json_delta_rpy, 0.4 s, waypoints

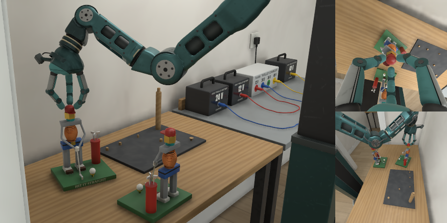R 534 270 227, 0 0 -100, -18 -98 0, 30, tips 0 -23 152, 20 12 152, -21 12 152. Camera -384 936 606, 60 -72 -34, -77 -64 2

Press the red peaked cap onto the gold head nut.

{"arm": {"position": {"x": 0.5, "y": -0.1, "z": 8.8}, "grip": 0.09, "thumb": {"thumb_x": 0.0, "thumb_y": 9.0, "thumb_z": 0.5}, "index": {"index_x": -7.4, "index_y": -4.4, "index_z": 0.5}, "middle": {"middle_x": 7.5, "middle_y": -4.4, "middle_z": 0.3}}}
